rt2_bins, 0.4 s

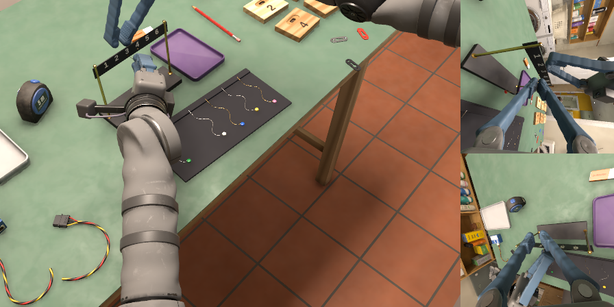R 782 -63 155, 21 44 -88, -3 -89 -45, 12. L 723 -61 126, 75 -61 -26, -2 -40 91, 0. Camera 176 349 748, 38 -46 -80, -77 -64 1

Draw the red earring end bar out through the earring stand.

0 128 128 128 128 128 128 229 128 128 128 128 128 128 255
